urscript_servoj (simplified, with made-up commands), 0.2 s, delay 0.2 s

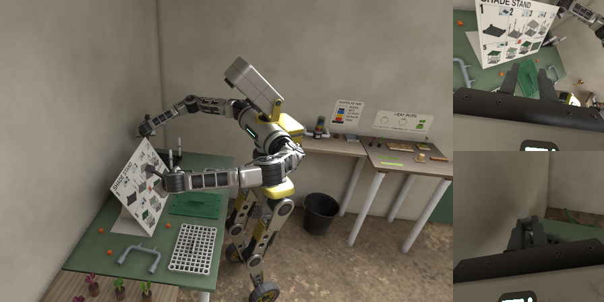R joints 80 53 -106 58 48 -84 -65, 492 -603 135, -9 -76 -64, -99 11 0, 14. L joints 116 38 -125 68 -9 68 129, 547 136 359, -1 -81 -58, -84 -32 45, 34. Torso joints 464. Base. Camera 728 998 1073, -37 -75 -55, -91 41 6
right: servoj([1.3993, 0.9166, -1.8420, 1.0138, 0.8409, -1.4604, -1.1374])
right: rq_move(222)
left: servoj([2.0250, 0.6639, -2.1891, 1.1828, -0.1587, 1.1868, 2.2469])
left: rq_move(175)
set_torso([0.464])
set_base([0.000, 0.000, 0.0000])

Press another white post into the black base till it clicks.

right: servoj([1.3830, 0.9069, -1.8408, 0.9979, 0.8404, -1.4470, -1.1310])
right: rq_move(254)
set_base([0.000, 0.000, -0.0002])
